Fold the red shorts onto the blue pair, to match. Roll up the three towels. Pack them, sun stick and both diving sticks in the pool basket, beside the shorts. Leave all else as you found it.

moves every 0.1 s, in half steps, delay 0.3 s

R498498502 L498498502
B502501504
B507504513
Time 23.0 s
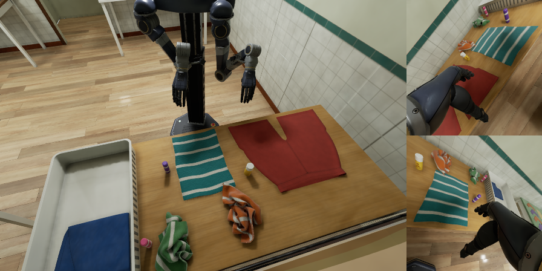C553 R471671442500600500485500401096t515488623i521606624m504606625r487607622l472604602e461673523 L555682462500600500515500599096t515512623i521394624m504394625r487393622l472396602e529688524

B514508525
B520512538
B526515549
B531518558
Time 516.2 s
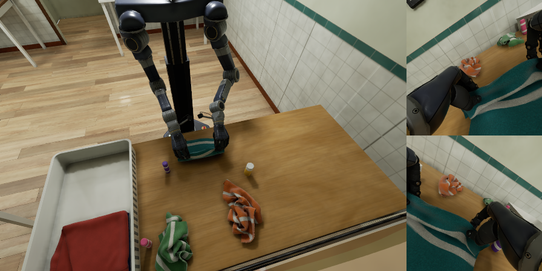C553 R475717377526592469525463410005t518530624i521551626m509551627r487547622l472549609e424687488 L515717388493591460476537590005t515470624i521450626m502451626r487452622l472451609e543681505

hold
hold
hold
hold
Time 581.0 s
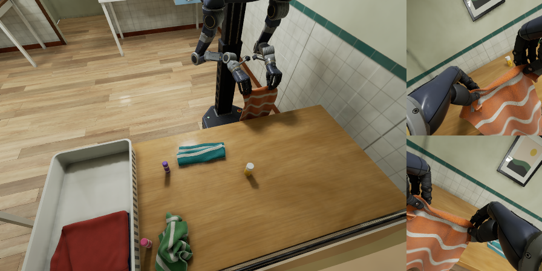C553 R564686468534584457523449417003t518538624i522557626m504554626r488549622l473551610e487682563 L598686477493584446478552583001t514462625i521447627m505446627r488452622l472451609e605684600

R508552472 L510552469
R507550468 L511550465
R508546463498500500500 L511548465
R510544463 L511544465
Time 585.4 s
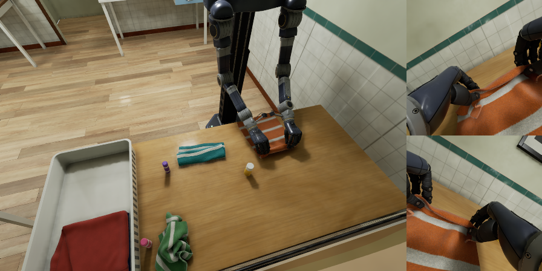C553 R586723384534582453522445420003t518538624i522557626m504554626r488549622l473551610e532686501 L621723393494581442479556580001t514462625i521446627m505446627r488452622l472451609e632684521

hold
hold
hold
hold
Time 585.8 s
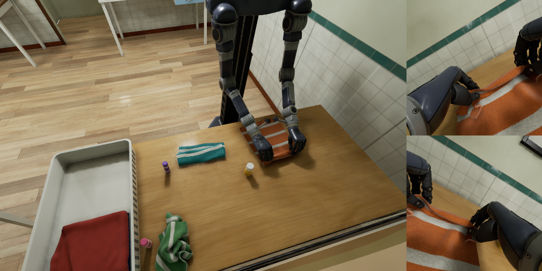C553 R587723378534581453522445420003t518538624i522557626m504554626r488549622l473551610e534686495 L622723387494581442479556580001t514462625i521446627m505446627r488452622l472451609e633685515

hold
hold
hold
hold
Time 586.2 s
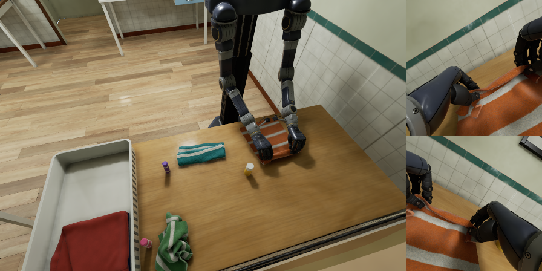C553 R587723378534581453522445420003t518538624i522557626m504554626r488549622l473551610e534686494 L622723387494581442479556580001t514462625i521446627m505446627r488452622l472451609e633684514

hold
hold
R502500498 L502500498
R505500487 L505500487
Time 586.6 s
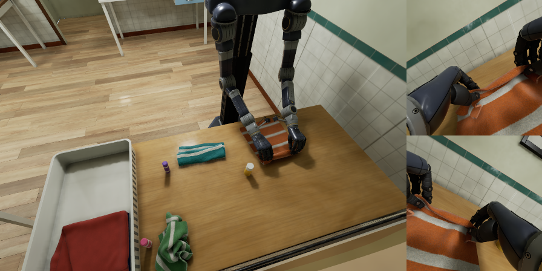C553 R587723378534581453522445420003t518538624i522557626m504554626r488549622l473551610e534686494 L622723387494581442479556580001t514462625i521446627m505446627r488452622l472451609e633684514

R509502474 L509502474
R511502467 L510504469
R511502467 L510502469502498500500
R510502469 L510502469
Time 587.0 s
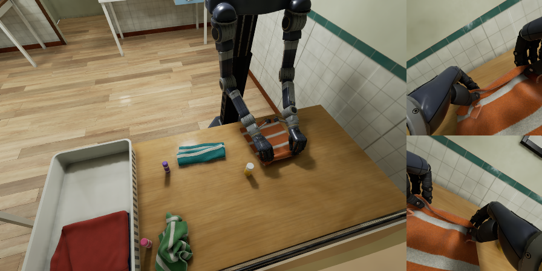C553 R588724375534581453522445420003t518538624i522557626m504554626r488549622l473551610e535685490 L623723384494581442479556580001t514462625i521446627m505446627r488452622l472451609e633683511

R510502469502498500500 L512502469
R511500467 L512502469
R511502467 L510502469
R512502469 L510502469
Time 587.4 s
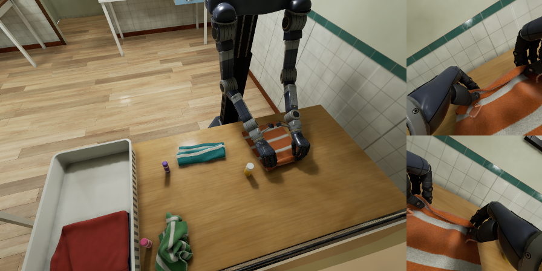C553 R591725367534582454522445419003t518538624i522557626m504554626r488549622l473551610e534682481 L626725376494582443478555581001t514462625i521446627m505446627r488452622l472451609e632680503

R510502471 L511502473502498500500
R504500483 L509498486
L502496498
hold
